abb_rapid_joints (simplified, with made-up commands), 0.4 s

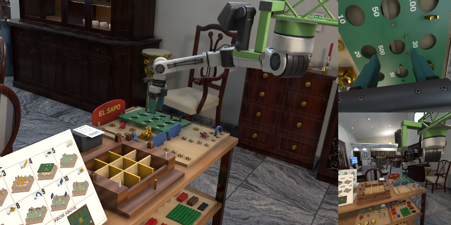R joints 39 81 -102 70 89 -73 -149, 958 -103 84, 0 7 -100, 0 -100 -7, 60. Torso joints 479. Base. Camera -2 1368 720, 48 -80 -35, -84 -54 8
MoveAbsJ [39.4,81.2,-102.1,70.4,89.4,-73.4,-148.8], v10, fine, tool0;
g_MoveTo 59.8;
Set_torso [478.9];
Set_base [0.0,0.0,0.0];

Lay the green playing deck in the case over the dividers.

MoveAbsJ [36.7,79.6,-102.7,69.9,88.2,-71.8,-146.2], v100, fine, tool0;
